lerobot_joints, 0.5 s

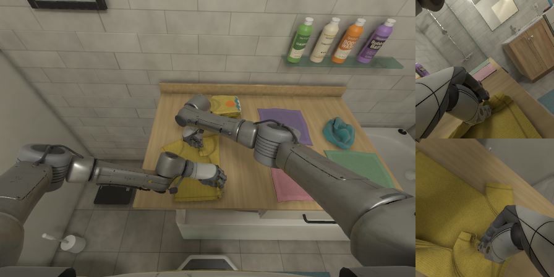R joints 60 4 -68 52 63 -71 -34, 649 54 889, -1 -50 -86, 0 86 -50, 0, tips 18 48 132, 18 62 136, 6 58 135, -11 54 131. L joints 47 38 -99 92 -1 10 45, 450 -23 888, 0 -43 -90, 1 90 -43, 0, tips 18 -46 132, 25 -62 135, 6 -61 135, -11 -58 131. Torso joints 916. Base. Head 0 52. Camera 132 34 1610, 61 -2 -79, 0 -100 2
{"right_j1.pos": 59.9, "right_j2.pos": 4.2, "right_j3.pos": -67.9, "right_j4.pos": 51.6, "right_j5.pos": 63.2, "right_j6.pos": -70.7, "right_j7.pos": -33.9, "right_grip.pos": 0, "right_thumb_x.pos": 18.4, "right_thumb_y.pos": 48.4, "right_thumb_z.pos": 131.7, "right_index_x.pos": 18.2, "right_index_y.pos": 62.3, "right_index_z.pos": 136.0, "right_middle_x.pos": 5.9, "right_middle_y.pos": 58.1, "right_middle_z.pos": 134.6, "right_ring_x.pos": -10.9, "right_ring_y.pos": 54.1, "right_ring_z.pos": 131.4, "left_j1.pos": 47.2, "left_j2.pos": 37.5, "left_j3.pos": -98.8, "left_j4.pos": 91.9, "left_j5.pos": -0.7, "left_j6.pos": 10.3, "left_j7.pos": 45.0, "left_grip.pos": 0, "left_thumb_x.pos": 18.0, "left_thumb_y.pos": -46.0, "left_thumb_z.pos": 132.4, "left_index_x.pos": 24.8, "left_index_y.pos": -61.9, "left_index_z.pos": 135.2, "left_middle_x.pos": 6.5, "left_middle_y.pos": -61.4, "left_middle_z.pos": 134.9, "left_ring_x.pos": -11.1, "left_ring_y.pos": -57.6, "left_ring_z.pos": 131.5, "t1.pos": 915.9, "forward.pos": 0.0, "left.pos": 0.0, "turn_left.pos": 0.0, "pan.pos": 0.0, "tilt.pos": 52.0}

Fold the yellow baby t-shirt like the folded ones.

{"right_j1.pos": 59.9, "right_j2.pos": 4.1, "right_j3.pos": -67.9, "right_j4.pos": 51.6, "right_j5.pos": 63.2, "right_j6.pos": -70.7, "right_j7.pos": -33.9, "right_grip.pos": 0, "right_thumb_x.pos": 21.4, "right_thumb_y.pos": 75.4, "right_thumb_z.pos": 116.7, "right_index_x.pos": 21.5, "right_index_y.pos": 38.8, "right_index_z.pos": 125.8, "right_middle_x.pos": 6.0, "right_middle_y.pos": 50.1, "right_middle_z.pos": 130.3, "right_ring_x.pos": -10.9, "right_ring_y.pos": 54.0, "right_ring_z.pos": 131.4, "left_j1.pos": 52.0, "left_j2.pos": 37.5, "left_j3.pos": -103.6, "left_j4.pos": 94.2, "left_j5.pos": -0.5, "left_j6.pos": 5.2, "left_j7.pos": 48.6, "left_grip.pos": 14, "left_thumb_x.pos": 15.4, "left_thumb_y.pos": -32.9, "left_thumb_z.pos": 134.3, "left_index_x.pos": 24.9, "left_index_y.pos": -66.8, "left_index_z.pos": 135.4, "left_middle_x.pos": 6.5, "left_middle_y.pos": -66.2, "left_middle_z.pos": 135.4, "left_ring_x.pos": -11.1, "left_ring_y.pos": -66.4, "left_ring_z.pos": 131.4, "t1.pos": 915.9, "forward.pos": 0.0, "left.pos": 0.0, "turn_left.pos": 0.0, "pan.pos": 0.0, "tilt.pos": 52.0}
